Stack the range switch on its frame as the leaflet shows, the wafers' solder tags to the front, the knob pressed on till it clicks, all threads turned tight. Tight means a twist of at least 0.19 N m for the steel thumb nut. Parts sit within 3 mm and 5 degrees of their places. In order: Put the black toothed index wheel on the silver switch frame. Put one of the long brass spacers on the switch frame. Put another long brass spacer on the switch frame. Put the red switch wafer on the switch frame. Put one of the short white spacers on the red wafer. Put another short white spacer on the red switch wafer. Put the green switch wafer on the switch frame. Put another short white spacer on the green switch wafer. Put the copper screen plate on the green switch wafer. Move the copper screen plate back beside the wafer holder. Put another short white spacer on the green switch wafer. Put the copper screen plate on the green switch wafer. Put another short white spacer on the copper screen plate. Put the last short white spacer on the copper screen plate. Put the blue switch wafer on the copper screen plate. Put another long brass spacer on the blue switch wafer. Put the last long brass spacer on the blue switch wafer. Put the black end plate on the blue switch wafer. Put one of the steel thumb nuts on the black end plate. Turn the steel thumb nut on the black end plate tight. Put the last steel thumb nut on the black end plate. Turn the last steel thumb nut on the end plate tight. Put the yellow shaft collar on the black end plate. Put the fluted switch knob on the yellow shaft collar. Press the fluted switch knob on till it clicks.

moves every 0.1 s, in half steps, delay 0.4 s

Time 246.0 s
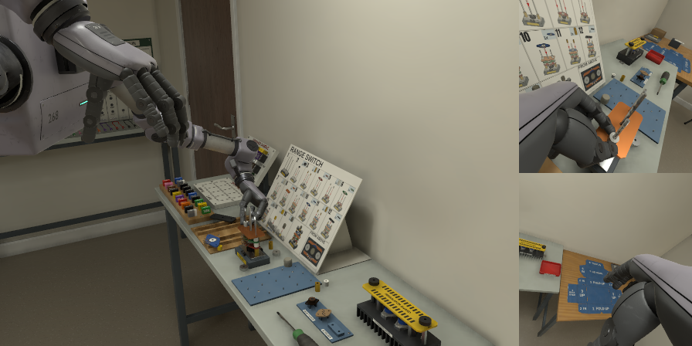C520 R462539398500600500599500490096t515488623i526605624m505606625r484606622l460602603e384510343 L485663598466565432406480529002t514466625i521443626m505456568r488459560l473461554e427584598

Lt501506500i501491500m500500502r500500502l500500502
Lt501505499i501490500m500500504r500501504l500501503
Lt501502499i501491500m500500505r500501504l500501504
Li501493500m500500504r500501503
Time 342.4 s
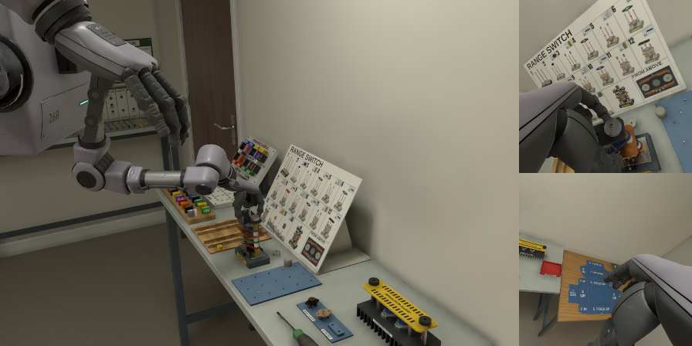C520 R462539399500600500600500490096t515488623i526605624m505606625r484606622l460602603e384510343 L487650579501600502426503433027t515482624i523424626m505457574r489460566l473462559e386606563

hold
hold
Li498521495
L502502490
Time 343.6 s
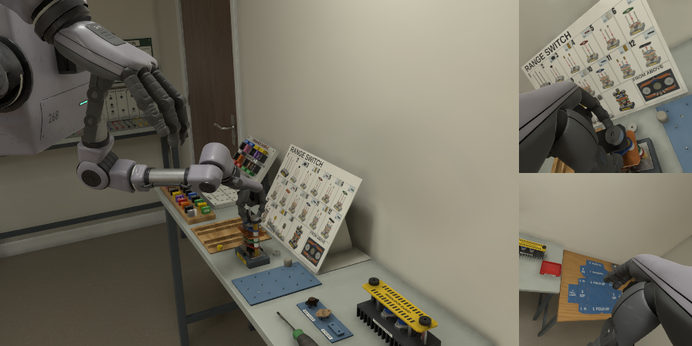C520 R462539399500600500599500490096t515488623i526605624m505606625r484606622l460602603e384510343 L490649580501600502426502433021t515482624i522435624m505457574r489460566l473462559e388605566

L520448495505480506500i501492502
L513468499504488504500
hold
hold
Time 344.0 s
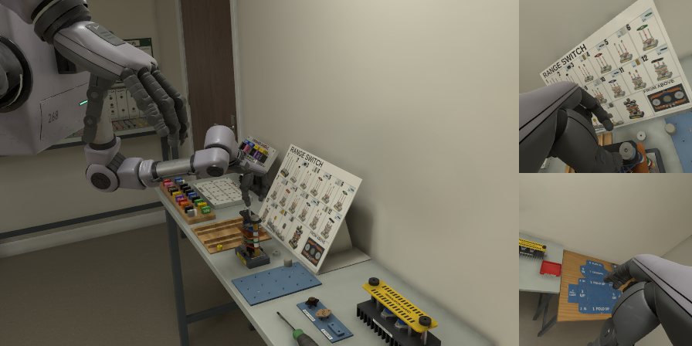C520 R462539399500600500600500490096t515488623i526605624m505606625r484606622l460602603e384510343 L493635580500600504433503426019t515480624i522434624m505457574r489460566l473462559e395607564

L500500500
hold
B499504501
B495516503
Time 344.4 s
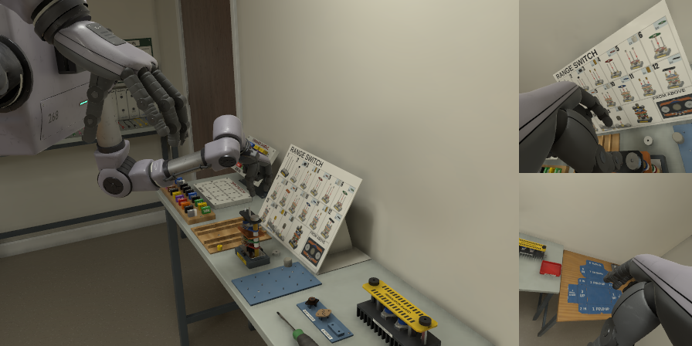C520 R462539399500600500600500490096t515488623i526605624m505606625r484606622l460602603e384510343 L495630579497600506439503421021t515479624i523429626m505457574r489460566l473462559e404609559

B491529506
B489535507
B491530506
B496516503
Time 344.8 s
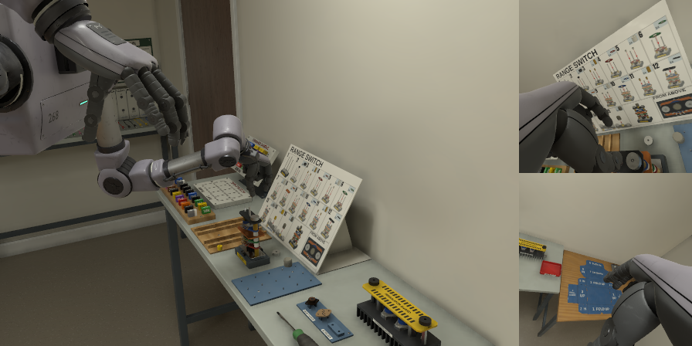C520 R462539400500600500600500490096t515488623i526605624m505606625r484606622l460602603e384510344 L495630580497600506439503421021t515479624i523429626m505457574r489460566l473462559e404609559

hold
hold
hold
hold
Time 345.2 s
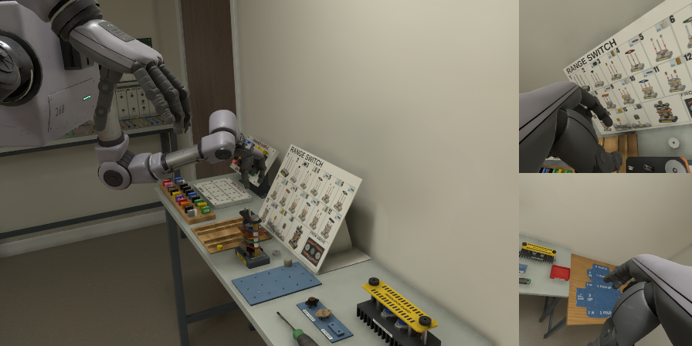C520 R461539415500600500600500492096t515488623i526605624m505606625r484606622l460602603e384510356 L490630596497600507440503420021t515479624i523429626m505457574r489460566l473462559e400609572

hold
L507514502501494501500
L515532502504488504500
L527556503505482506500
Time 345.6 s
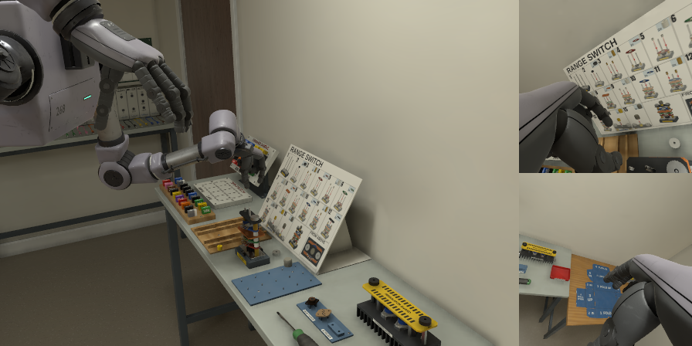C520 R461539414500600500600500492096t515488623i526605624m505606625r484606622l460602603e384510357 L490630596497600507440503420021t515479624i523429626m505457574r489460566l473462559e400609573

L537572502508474509500
L541584498508470512500
L546590491507468510500
L539596489507468510500
